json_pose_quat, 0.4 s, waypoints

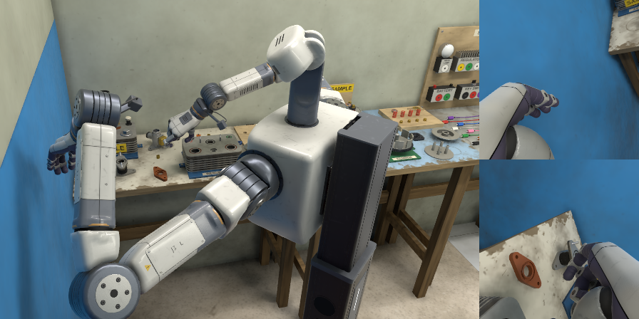R 576 -134 114, 39 -14 -91, 33 95 0, 30, tips 15 16 108, 16 78 108, 7 44 74, -10 41 66, -21 39 60. L 366 389 339, 0 0 -100, -100 4 0, 96, tips 15 12 123, 21 -106 124, 4 -106 125, -13 -107 122, -28 -104 102. Base. Camera -361 863 879, 48 -71 -52, -82 -58 3
{"right": {"position": [0.576, -0.134, 0.114], "rotation": [0.211, 0.161, 0.963, -0.037], "gripper": 0.030, "thumb": [0.015, 0.016, 0.108], "index": [0.016, 0.078, 0.108], "middle": [0.007, 0.044, 0.074], "ring": [-0.010, 0.041, 0.066], "little": [-0.021, 0.039, 0.060]}, "left": {"position": [0.366, 0.389, 0.339], "rotation": [0.000, 0.692, -0.722, 0.002], "gripper": 0.096, "thumb": [0.015, 0.012, 0.123], "index": [0.021, -0.106, 0.124], "middle": [0.004, -0.106, 0.125], "ring": [-0.013, -0.107, 0.122], "little": [-0.028, -0.104, 0.102]}, "base": [0.000, 0.000, 0.000]}

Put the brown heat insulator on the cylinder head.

{"right": {"position": [0.614, -0.074, 0.047], "rotation": [0.097, 0.145, 0.985, -0.015], "gripper": 0.031, "thumb": [0.016, 0.015, 0.107], "index": [0.016, 0.079, 0.108], "middle": [0.006, 0.044, 0.074], "little": [-0.022, 0.039, 0.059]}, "left": {"rotation": [0.001, 0.692, -0.722, 0.002]}}
